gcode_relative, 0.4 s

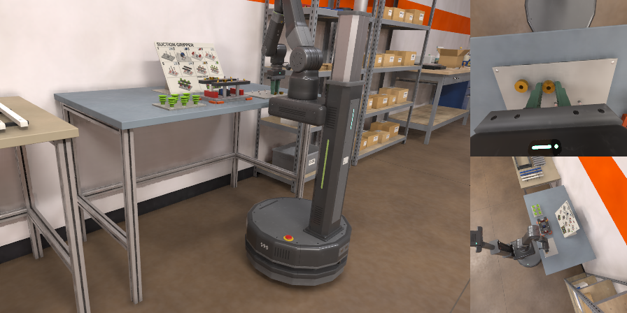R 328 -122 874, 0 0 -100, 0 100 0, 26. Base. Camera -880 1415 1153, 66 -68 -33, -70 -71 5

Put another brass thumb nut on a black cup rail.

G91 G1 X0.0 Y-0.1 Z6.3 A0.0 B0.0 C0.0 S0.3
